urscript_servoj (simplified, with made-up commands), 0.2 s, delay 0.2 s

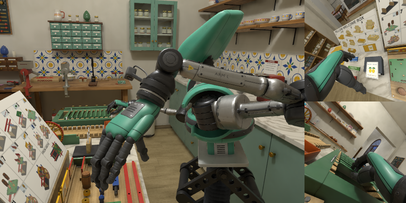R joints 29 38 3 72 105 -38 -72, 667 -403 907, 69 26 -68, 62 27 74, 2, tips 15 38 124, 24 55 125, 6 55 125, -10 43 56, -22 42 51. L joints 77 143 -50 125 93 -75 47, 235 568 1130, 1 0 -100, -57 -82 -1, 96, tips 15 12 123, 21 -106 124, 4 -106 125, -13 -107 122, -28 -104 102. Torso joints 231. Base. Camera 105 936 1366, 19 -95 -25, -98 -20 2
right: servoj([0.4996, 0.6609, 0.0601, 1.2496, 1.8306, -0.6659, -1.2511])
right: rq_move(249)
right: set_thumb([0.015, 0.038, 0.124])
right: set_index([0.024, 0.055, 0.125])
right: set_middle([0.006, 0.055, 0.125])
right: set_ring([-0.010, 0.043, 0.056])
right: set_little([-0.022, 0.042, 0.051])
left: servoj([1.3497, 2.4992, -0.8666, 2.1808, 1.6279, -1.3111, 0.8241])
left: rq_move(0)
left: set_thumb([0.015, 0.012, 0.123])
left: set_index([0.021, -0.106, 0.124])
left: set_middle([0.004, -0.106, 0.125])
left: set_ring([-0.013, -0.107, 0.122])
left: set_little([-0.028, -0.104, 0.102])
set_torso([0.231])
set_base([0.000, 0.000, 0.0000])

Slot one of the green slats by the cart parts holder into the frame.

right: servoj([0.5050, 0.6527, 0.0618, 1.2390, 1.8340, -0.6676, -1.2635])
right: rq_move(255)
right: set_thumb([0.016, 0.049, 0.121])
right: set_index([0.023, 0.050, 0.123])
right: set_middle([0.006, 0.049, 0.122])
set_base([0.000, 0.000, -0.0002])
